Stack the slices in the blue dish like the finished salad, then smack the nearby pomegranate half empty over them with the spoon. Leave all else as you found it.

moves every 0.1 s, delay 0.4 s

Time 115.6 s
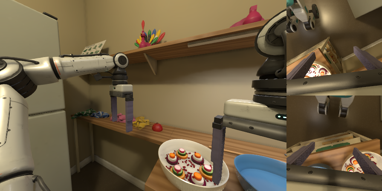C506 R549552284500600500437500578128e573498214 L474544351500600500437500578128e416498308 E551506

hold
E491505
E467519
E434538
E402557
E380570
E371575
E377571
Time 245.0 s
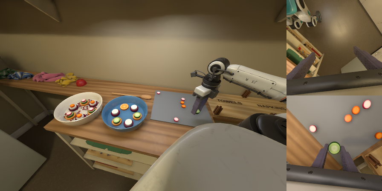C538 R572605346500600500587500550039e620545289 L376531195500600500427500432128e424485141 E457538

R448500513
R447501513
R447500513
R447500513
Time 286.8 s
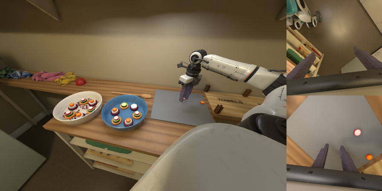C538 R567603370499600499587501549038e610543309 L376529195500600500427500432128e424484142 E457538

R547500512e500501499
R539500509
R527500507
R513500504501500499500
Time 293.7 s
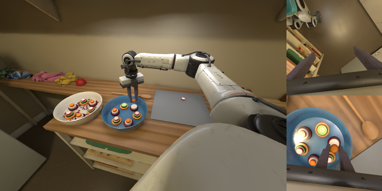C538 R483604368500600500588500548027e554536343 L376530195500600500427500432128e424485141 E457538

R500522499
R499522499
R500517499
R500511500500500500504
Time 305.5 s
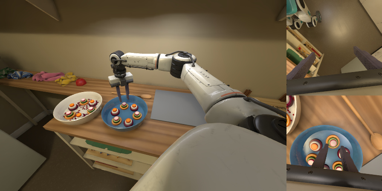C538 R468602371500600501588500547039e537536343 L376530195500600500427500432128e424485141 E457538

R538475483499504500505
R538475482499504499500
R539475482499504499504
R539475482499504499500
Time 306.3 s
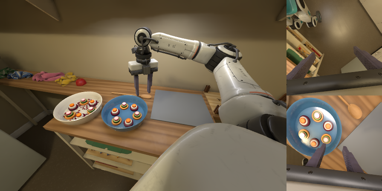C538 R501579356499600501593500536056e570529339 L376530195500600500427500432128e424485141 E457538

R520487491499502500500
R509494495
R503498498
hold
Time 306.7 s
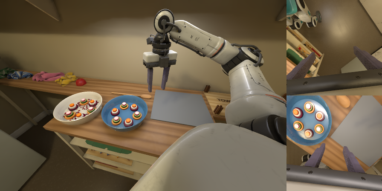C538 R517568349500600501595500530060e583530333 L376530195500600500427500432128e424485141 E457538

hold
hold
hold
L499501499
L498503497501500500500
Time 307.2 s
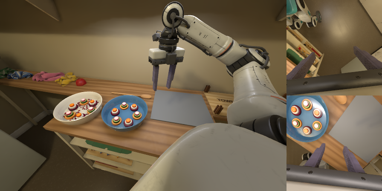C538 R520565347500600500596500529060e587531331 L376530195500600500427500432128e424485141 E457538

L498504495
L497506493502500501500
L496507492502500501500
L495508492502500500500
L495511492502500500500
L495513491503500501500
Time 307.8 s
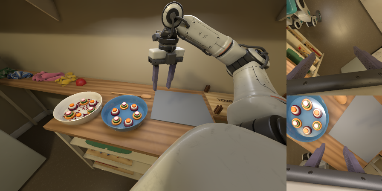C538 R520566347500600500596500529060e587531331 L376530194500600501427501432128e424486140 E457538

L495514491503501501500
R500500500 L494516492503501501500
L494518494504502501500
L494520496504503501500
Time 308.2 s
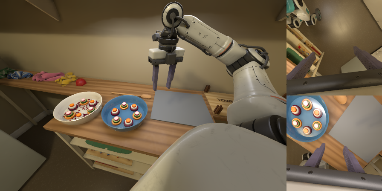C538 R520566347500600500596500529060e587531331 L374534191499600505427502432128e423491135 E457538

L494522499504503501500
L494523502504504501500e493525489
L495523506505506502500e490529490
L495524511505507503500e490528492
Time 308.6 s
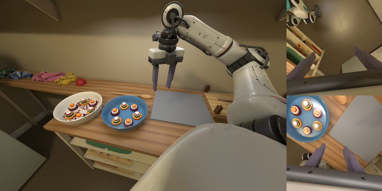C538 R520566347500600500596500529060e587531331 L371542187497599511426505433128e422499129 E457538

L496523515505508504500e489527495
L496520519505509505500e487530497
L495516523505509506500e486528500
L495509527506509508500e487525502
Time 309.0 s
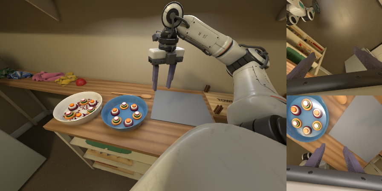C538 R520566347500600500596500529060e587531331 L369552188496598518421508439128e419510124 E457538

L494501529507509510500e489521503
L492491529508509513500e492518502
L490481528510507516500e495516501
L488470525511505518500e498513499
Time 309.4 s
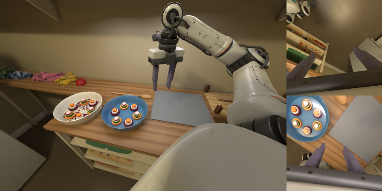C538 R520566347500600500596500529060e587531331 L367561196492596526413506451128e414523122 E457538

L487460519512504519500e501509498
L487451515514502521500e504509496
L488443511515501522500e506509494
L492437506516500523500e507508494
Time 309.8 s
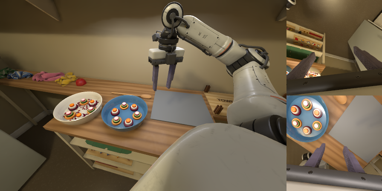C538 R520566347500600500596500529060e587531331 L363557209478589540407494463128e410531123 E457538

L496433502516500524500e508510493
L499431499517500524500e506512494
L503429497519500524500e505513495
Re500496499 L505428498522500524500e507515497
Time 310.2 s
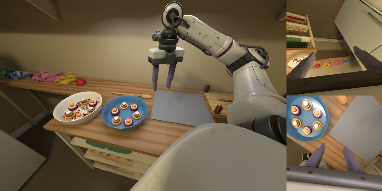C538 R520566347500600500596500529060e586531331 L358536216454568557412472463128e411535122 E457538

L505430500526500522500e505516498
L501439501528501517500e505516497
L495455500528502512500e507516496
L492471498528503507500e509516496
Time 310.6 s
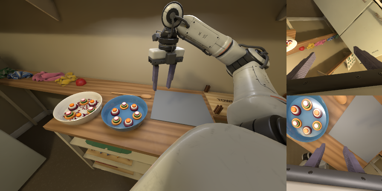C538 R520565347500600500596500529060e586531331 L357505216436530570426453452128e413540120 E457538

L492485496526504504500e511517495
L495494496521506504500e512516495
L501500499516508505500e511515496
L508501502512509507500e509514497
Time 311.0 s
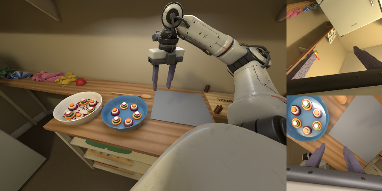C538 R520566347500600500596500529060e587530331 L358479216434483573438458434128e415547119 E457538

L516500507507510510500e505509500
L523500513502511513500e501507502
L530500520497512518500e496504504
L536501526493512523500e491499505
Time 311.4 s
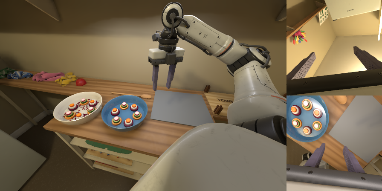C538 R520566347500600500596500529060e587530331 L356475215442455568434477429128e420554117 E457538

L545508535486513530500e486494507
L545514534484511532500e484491508
L541520532482509533500e482488509
L536527530481508533500e480486512
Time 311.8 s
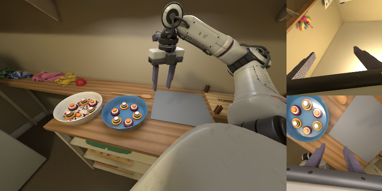C538 R520566347500600500596500529060e587530331 L365474219463442573429467438128e420558118 E457538

L529533526480508533500e481486511
L522539521480508532500e481482513
L514544517479507530500e483483512
L507546513479506528500e484483513
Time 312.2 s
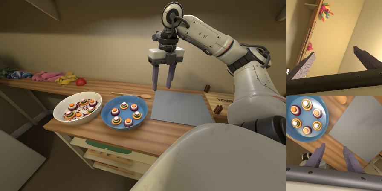C538 R520566347500600500596500529060e587530331 L384480234503454589446424463128e414554121 E457538

L501548507478506525500e486484513
L496550502477505522500
L492549498476504520500
L489548494475504518500
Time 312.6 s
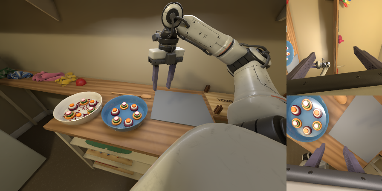C538 R520566347500600500596500529060e587530331 L394497244528491596488401495128e405547126 E457538

L487546490475503515500
L486545486475502512500
L487543483475501510500
L488541480474499509500e494486511
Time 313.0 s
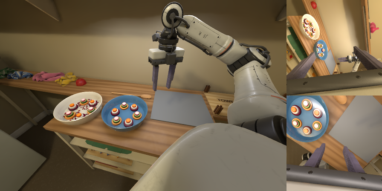C538 R520566347500600500596500529060e587530331 L392519245531535589524407528128e400540132 E457538

L488538477474498508500e495485510
L490533476476497507500e496486509
L491530475477496506500e496488509
L493527474478495505500e496489510
